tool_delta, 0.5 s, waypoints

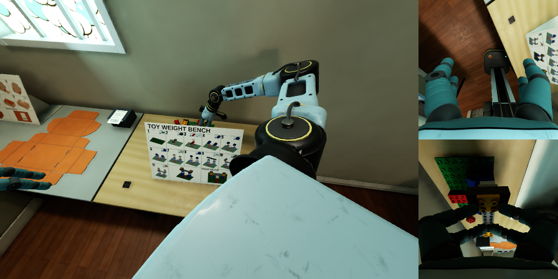R -34 588 527, -35 94 4, -16 -2 -99, 26, tips 19 -21 109, 19 21 110, -19 9 107, -19 -9 107. L -413 301 55, 0 100 0, 62 0 79, 112, tips 19 66 131, 19 -66 131, -19 -66 131, -19 66 131. Base. Head -52 54. Camera 1484, 0 81 59, 100 0 0

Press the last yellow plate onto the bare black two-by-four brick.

R493500481500500500504t500497500i500502500m500514501r500486502 L500500500 B500500500 E501500
